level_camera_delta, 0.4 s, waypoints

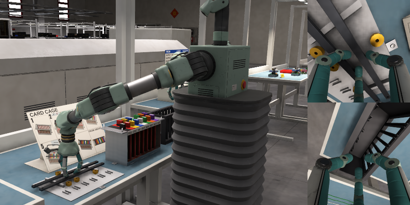R 147 376 2038, -1 100 0, -82 -1 57, 30, tips 0 -23 147, 20 12 146, -20 11 147. L -365 605 1389, 0 100 0, -80 0 60, 36, tips 0 26 147, 23 -13 147, -23 -13 147. Base. Camera 627, 0 20 98, 100 -2 0

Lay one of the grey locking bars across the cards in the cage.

R500500500500500500501i499500500m500500500 L500500501500500500491t500495500i496503500m505503500 B500500500
